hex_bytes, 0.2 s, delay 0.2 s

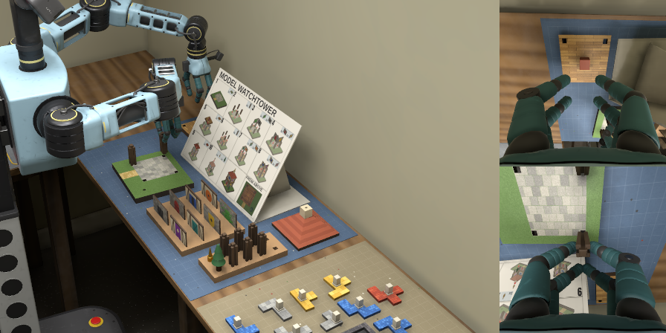R -246 1218 2064, 0 100 0, -46 0 89, 12, tips 19 -13 131, 19 15 131, -19 6 128, -19 -6 128. L -161 1162 2226, 0 100 0, 52 0 -85, 34, tips 19 25 131, 19 -25 131, -19 -25 131, -19 25 131. Base. Camera 1305, 0 54 84, 100 0 0

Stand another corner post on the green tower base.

7FC7F6846800800800FFF800800800800800800800800800800800800800800800800800800B1E800800800800800800800800800800800800800800800
